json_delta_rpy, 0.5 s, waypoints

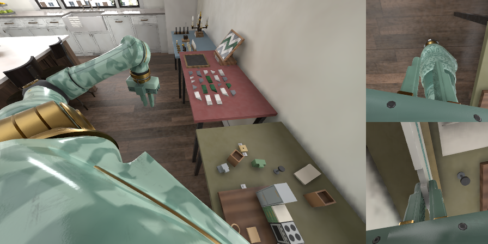R 277 -604 209, -1 0 -100, -71 70 1, 8. L 307 424 305, -1 0 -100, 50 -86 -1, 20. Base. Head 39 50. Camera 87 48 668, 49 41 -77, 63 -77 0

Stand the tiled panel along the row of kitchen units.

{"right": {"position": {"x": 78.6, "y": 104.0, "z": 35.9}, "rotation": {"roll": 1.4, "pitch": 0.8, "yaw": -0.2}, "grip": 0.00}, "left": {"position": {"x": 0.3, "y": 0.5, "z": -0.3}}}
